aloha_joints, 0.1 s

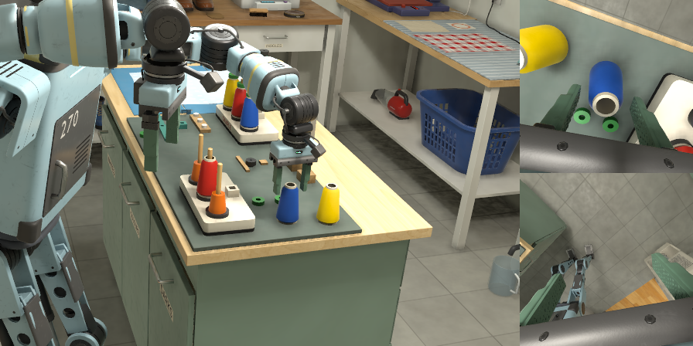R joints -9 130 31 92 -52 95 -159, 401 -408 432, 0 0 -100, 0 -100 0, 110. L joints 100 26 -106 69 -84 76 -13, 562 190 105, -1 1 -100, -83 -56 0, 64. Torso joints 510. Base. Camera 714 -1513 936, -12 90 -42, 98 17 8
[1.744, 0.447, -1.846, 1.207, -1.464, 1.330, -0.232, 0.58, -0.161, 2.269, 0.547, 1.612, -0.910, 1.650, -2.767, 1.00, 0.510, 0.000, 0.000, 0.000]

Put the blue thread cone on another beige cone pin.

[1.734, 0.448, -1.846, 1.207, -1.472, 1.312, -0.231, 0.35, -0.162, 2.269, 0.547, 1.612, -0.911, 1.650, -2.767, 1.00, 0.510, 0.000, 0.000, 0.000]
